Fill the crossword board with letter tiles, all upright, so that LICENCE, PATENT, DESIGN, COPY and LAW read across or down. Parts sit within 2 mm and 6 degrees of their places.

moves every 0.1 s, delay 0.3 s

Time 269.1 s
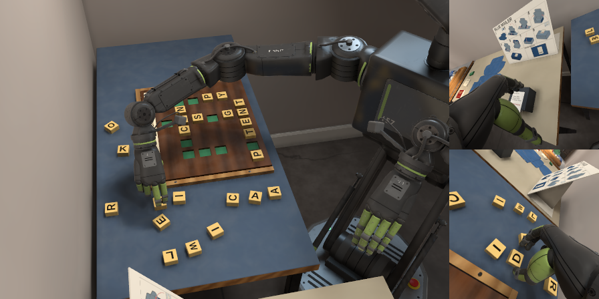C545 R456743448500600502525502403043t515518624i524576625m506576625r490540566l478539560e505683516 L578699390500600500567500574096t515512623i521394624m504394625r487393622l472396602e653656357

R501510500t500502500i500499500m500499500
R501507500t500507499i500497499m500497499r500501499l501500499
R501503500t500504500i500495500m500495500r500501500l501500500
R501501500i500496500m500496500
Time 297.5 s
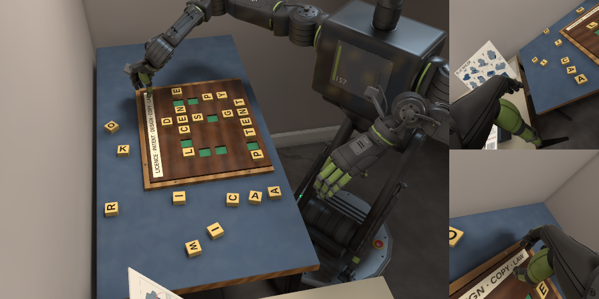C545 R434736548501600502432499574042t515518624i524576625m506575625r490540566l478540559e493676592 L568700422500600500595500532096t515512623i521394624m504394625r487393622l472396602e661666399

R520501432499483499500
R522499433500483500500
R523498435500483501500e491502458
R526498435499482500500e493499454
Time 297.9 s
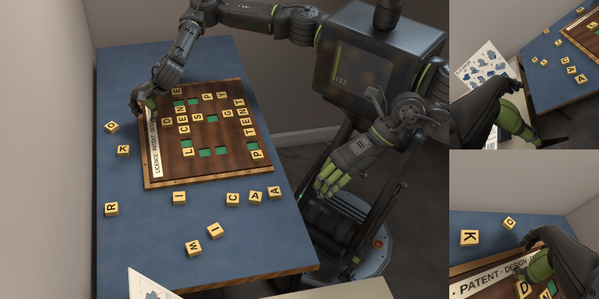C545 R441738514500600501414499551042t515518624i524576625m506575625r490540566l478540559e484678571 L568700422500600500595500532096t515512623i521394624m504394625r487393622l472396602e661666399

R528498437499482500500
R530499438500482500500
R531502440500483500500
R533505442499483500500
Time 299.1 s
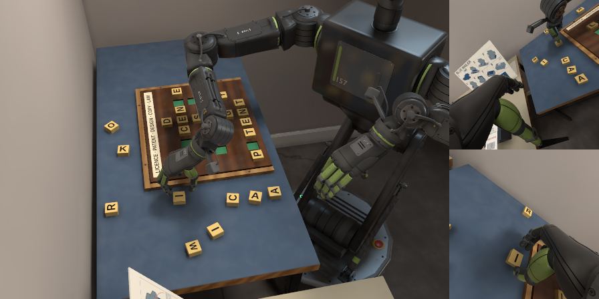C545 R470743450500600502400500491042t515518624i524576625m506575625r490540566l478540559e484682527 L568700421500600500595500532096t515512623i521394624m504394625r487393622l472396602e661666399

R501499501
hold
R500499502
R500499503
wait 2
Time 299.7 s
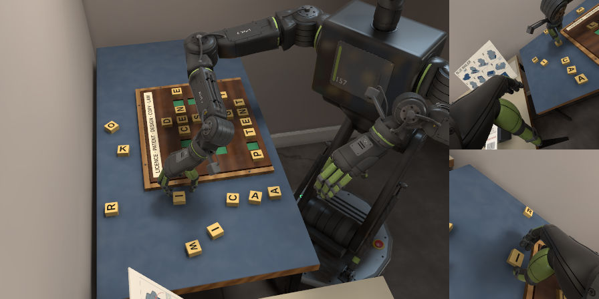C545 R470743450500600501400500491042t515518624i524576625m506575625r490540566l478540559e484682527 L568700422500600500595500532096t515512623i521394624m504394625r487393622l472396602e661666399

hold
R498504501
R496509502
R496513502
R498513501t500505500i500495500m500494500
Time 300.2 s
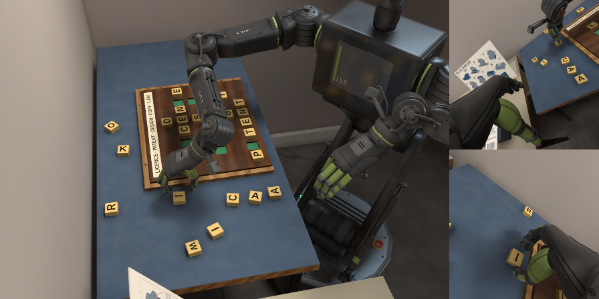C545 R470743450500600501400500491042t515518624i524576625m506575625r490540566l478540559e484682528 L568700422500600500595500532096t515512623i521394624m504394625r487393622l472396602e661666399

R500510500t500501500i500499500m500499500
R500507500t500507499i500497500m500497499r500500499l501500499
R500504501t500504500i500496500m500495500r499500500l501500500
Rm500496500r500500501
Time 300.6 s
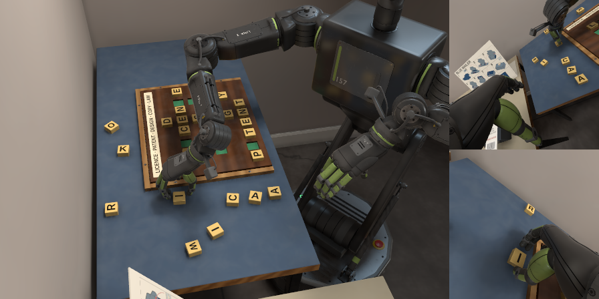C545 R469748451500600501400500491040t515519624i524574625m506574625r490540566l478540559e484685528 L568700422500600500595500532096t515512623i521394624m504394625r487393622l472396602e661666399

R501499501t500497500i500496500m500501500r500500501
Rt500503500i500499500m500499500
Rt501511498i499497499m500495499r500500497l500500498
Rt502518496i499494498m500492497
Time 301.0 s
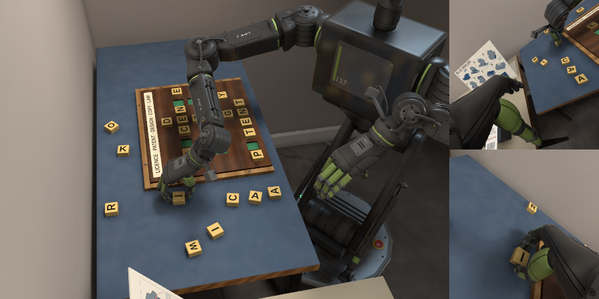C545 R469750451500600501400500491032t515523624i524570625m506570625r490540566l479539559e485686528 L568700422500600500595500532096t515512623i521394624m504394625r487393622l472396602e661666399

R500497501i499493498r500500497l501500497
R500486501t501516496i499492498m500491497r500500497
R501473502r500500497l501501498e498486502
R501467506r500500497l500500498e496482508
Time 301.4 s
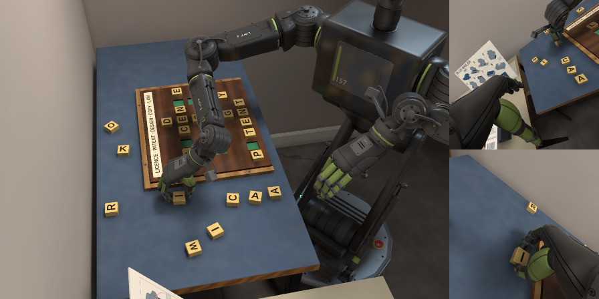C545 R469751451500600501400500491030t515525624i523570625m506569625r490540564l479540558e485686528 L568700422500600500595500532096t515512623i521394624m504394625r487393622l472396602e661666399

R501469514500499500500m499492498r500500497l500500498
R502481532500498500500
R502490550500497500500r500501497l500501498
R502498566500497499500
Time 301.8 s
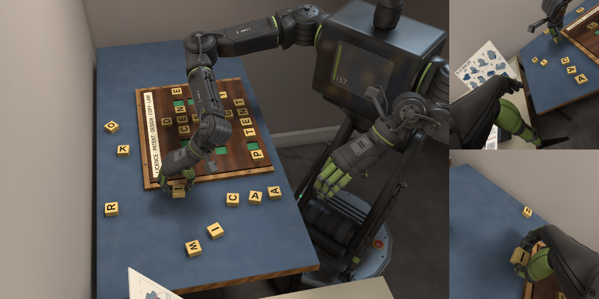C545 R469741451499600501400500491029t515525624i523569625m507569625r490540561l479540555e484681529 L568700422500600500595501532096t515512623i521394624m504394625r487393622l472396602e661666399

R503500573500497499500e502496573
R504504574500497500500i500492499r500501499l500501498e509494575
R505509568500497500500
R504513552501497499500
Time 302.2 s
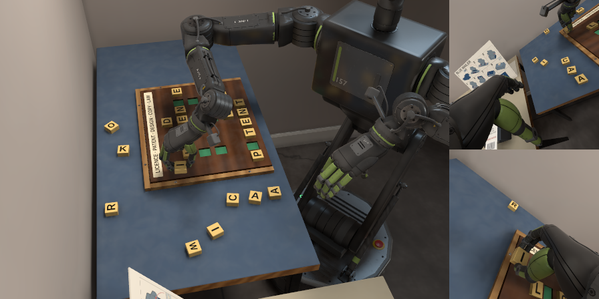C545 R470736475500600501401500487029t515525624i523569625m506569625r490541557l479541552e482678558 L568700422500600500595500532096t515512623i521394624m504394625r487393622l472396602e661666399

R502513534r499501499
R501512517
R501508505
R501504500
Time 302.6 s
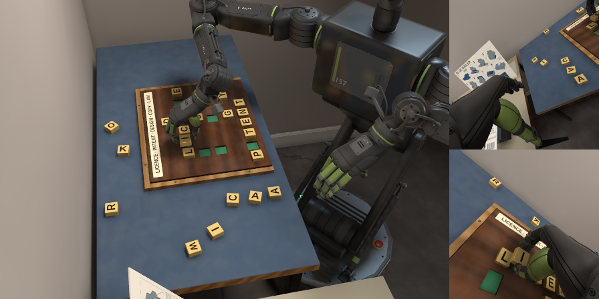C545 R471740499500600500401500483029t515525624i524569625m506569625r490542557l478542551e487678579 L568700422500600500595500532096t515512623i521394624m504394625r487393622l472396602e661666399

hold
hold
hold
R501500501500499500500
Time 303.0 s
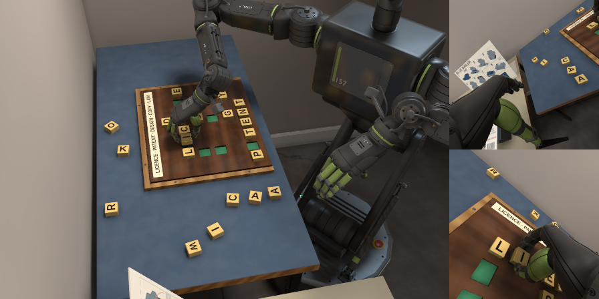C545 R471744503500600501402501482029t515525624i524569625m506569625r490542556l478542551e488678582 L568700422500600500595500532096t515512623i521394624m504394625r487393622l472396602e661666399

R501502501
R501504501
R501505500
R500505500
R500504500
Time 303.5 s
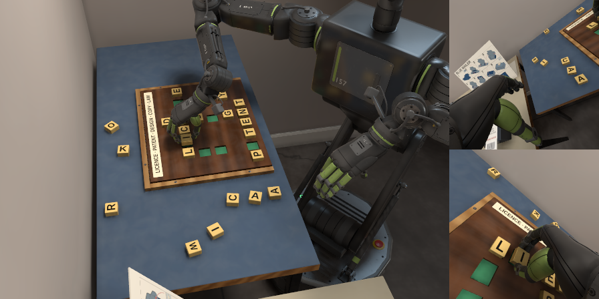C545 R471745504501600501402501482029t515525624i524569625m506569625r490542556l478542551e488679583 L568700422500600500595500532096t515512623i521394624m504394625r487393622l472396602e660666399

hold
hold
Rt500512497i499494498m500494498r500501500
R501498501t500504499i500498499m500498499
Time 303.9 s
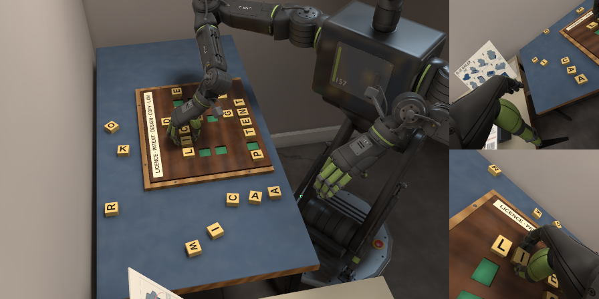C545 R471747503501600501402501482029t515525624i524569625m506569625r490542556l478542551e488679582 L568700422500600500595500532096t515512623i521394624m504394625r487393622l472396602e660666399

R501497501t500499500i500501500m500501500r500499500
R501495500t500497500i500503500m500503500r500499500
R501490499t500495500i500505500m500505500
R501484497500499501500t500494500i500506500m500505500r500500503l500499503
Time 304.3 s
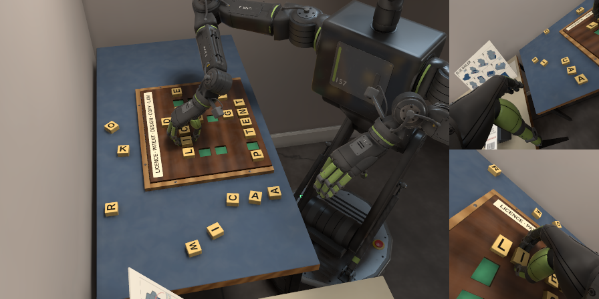C545 R471747504501600501402501482031t515524624i524569625m506569625r490543556l478542551e488679582 L568700422500600500595500532096t515512623i521394624m504394625r487393622l472396602e661666399

R503480487t500497500i500504500r500499504
R505480473500498500500r500499507l501498506
R506487454500498500500l500499503
R507493439500497500500r500500504e483500439
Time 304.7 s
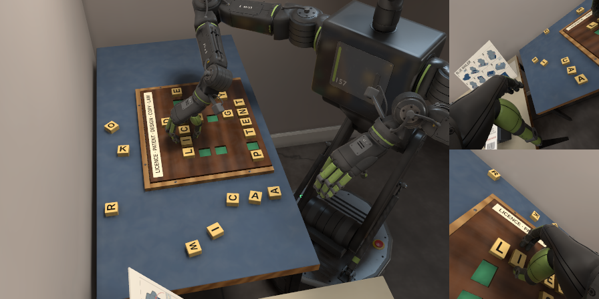C545 R471742502500600501402500481042t515518624i524575625m506575625r490542558l478541552e488679582 L568700422500600500595500532096t515512623i521394624m504394625r487393622l472396602e661666399

R509498432500496500500l500500502e487499432
R509498431500497500500r500500502
R510499432500497500500
R510498431499496501500l501500502
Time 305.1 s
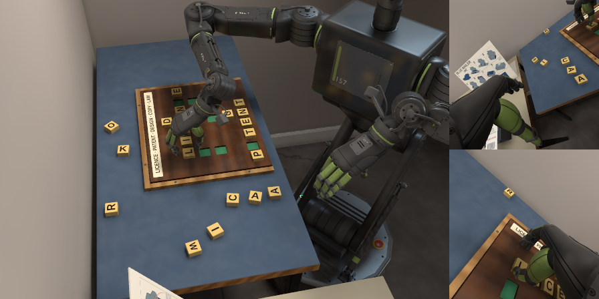C545 R473738481500600501403501477043t515518624i524576625m506576625r490541564l478540556e483678565 L568699422500600499595500532096t515512623i521394624m504394625r487393622l472396602e661666399

R509498432499496501500
R509499431499497501500e518502437
R509502431499497500500e524500438
R508504432499496500500
